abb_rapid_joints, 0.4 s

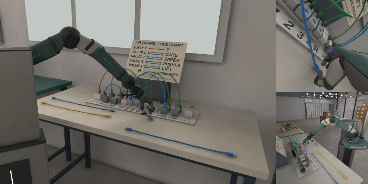R joints 100 53 81 5 -31, -69 -689 32, -32 -8 -94, 24 -97 0, 10, tips 18 29 107, 18 64 108, 7 43 74. Torso joints 648. Base. Camera -981 -58 502, 82 -50 -29, -51 -86 4
MoveAbsJ [100.3,53.4,80.6,5.0,-30.5], vmax, fine, tool0;
g_MoveTo 9.5;
Set_thumb [18.2,29.0,106.8];
Set_index [18.0,63.7,107.9];
Set_middle [6.7,43.4,73.7];
Set_torso [647.9];
Set_base [0.0,0.0,0.0];

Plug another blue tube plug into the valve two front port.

MoveAbsJ [100.4,55.3,83.0,-5.5,-30.0], vmax, fine, tool0;
g_MoveTo 9.6;
Set_thumb [18.1,29.1,106.8];
Set_index [18.5,64.0,107.9];
Set_middle [6.7,43.4,73.8];
